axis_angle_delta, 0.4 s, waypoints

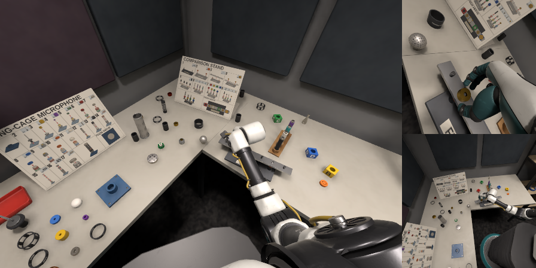R 501 -352 89, 0 -1 -100, 96 -28 0, 36, tips 15 21 124, 24 72 125, 6 72 125, -10 41 65, -21 39 59. Base. Head -18 48. Camera 67 -28 736, 63 -20 -75, -31 -95 0

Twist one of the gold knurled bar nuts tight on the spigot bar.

position: 0.0 0.0 -0.1; rotation: 0.01 0.01 1.00 51.0; gripper: 3.6; thumb: 0.0 0.0 0.0; index: 0.0 0.0 0.0; middle: 0.0 0.0 0.0; ring: 0.0 0.0 0.0; little: 0.0 0.0 0.0
base: 0.0 0.0 0.0
